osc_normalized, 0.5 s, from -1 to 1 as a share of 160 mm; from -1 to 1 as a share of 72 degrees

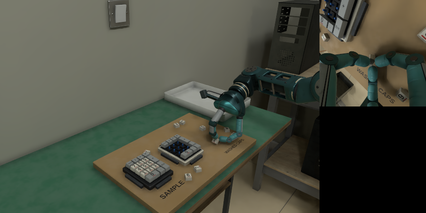R 408 -68 892, 25 45 -86, -42 -75 -52, 11, tips 0 -15 136, 12 7 137, -12 7 137. Base. Camera 361 683 1350, 27 -86 -43, -95 -30 0

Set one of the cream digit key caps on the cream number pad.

[-0.004, -0.005, -0.018, 0.116, -0.068, -0.002, 1.00, 0.000, 0.000, 0.000, 0.000, 0.000, 0.000, 0.000, 0.000, 0.000, 0.000, 0.000, 0.000]
